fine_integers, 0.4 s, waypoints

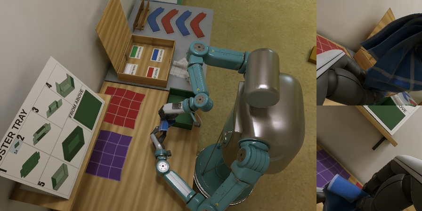R 469 88 253, 34 5 -94, 93 13 34, 0, tips 16 36 124, 22 51 126, 7 50 126. L 468 76 137, -29 -96 -4, -96 29 0, 0, tips 14 -40 125, 22 -48 125, 6 -47 125. Base. Camera 358 618 1256, 13 -50 -85, -97 -25 0
46935,8815,25269,18974,21734,3845,0,1646,3580,12439,2155,5125,12568,674,4990,12578,46838,7553,13693,10143,-13667,9809,0,1417,-3958,12521,2190,-4791,12490,591,-4681,12498,0,0,0

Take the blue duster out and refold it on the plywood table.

46979,8640,25268,19049,21845,4023,0,1836,6458,11172,1884,3109,11579,508,3892,11968,46815,8671,13832,10227,-13673,9795,0,1846,-7195,10991,1810,-2825,11480,489,-3730,11951,-15,-1,0
